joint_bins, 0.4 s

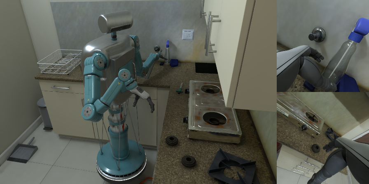R joints 24 43 -7 144 40 -110 40, 382 -270 1058, -2 0 -100, 100 0 -2, 96, tips 15 -12 123, 21 106 124, 4 106 125. L joints 6 12 87 91 -9 -36 82, 99 812 936, 54 70 -47, 79 -61 0, 82, tips 15 2 125, 21 -94 125, 4 -96 125. Torso joints 368. Base. Camera 851 -1206 1762, -41 77 -50, 89 45 -4

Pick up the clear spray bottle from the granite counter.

128 128 128 128 128 128 128 255 128 128 128 128 128 128 128 128 128 140 144 126 106 117 134 129 182 128 124 128 128 133 128 128 133 128 128 128 128 128
